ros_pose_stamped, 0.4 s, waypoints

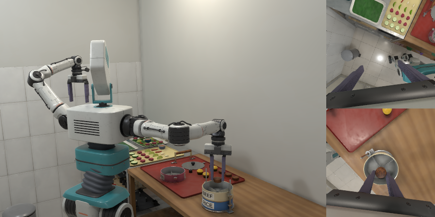R 179 -600 962, -15 -3 -99, 26 -97 -1, 40. L 298 395 1285, 0 0 -100, 0 -100 0, 128. Base. Camera -1226 -1109 1568, 86 49 -17, 49 -87 -3
right_pose: {position: {x: 0.1789, y: -0.6000, z: 0.9622}, orientation: {x: 0.988, y: 0.132, z: -0.076, w: 0.007}}
right_gripper: {position: 0.0401}
left_pose: {position: {x: 0.2985, y: 0.3953, z: 1.2853}, orientation: {x: 1.000, y: 0.000, z: 0.001, w: 0.000}}
left_gripper: {position: 0.1280}
base: {forward: 0.0000, left: 0.0000, turn_left: 0.000}

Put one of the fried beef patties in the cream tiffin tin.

right_pose: {position: {x: 0.1317, y: -0.6123, z: 0.9526}, orientation: {x: 0.989, y: 0.127, z: -0.080, w: 0.009}}
right_gripper: {position: 0.0399}
left_pose: {position: {x: 0.2986, y: 0.3953, z: 1.2853}, orientation: {x: 1.000, y: 0.000, z: 0.001, w: 0.000}}
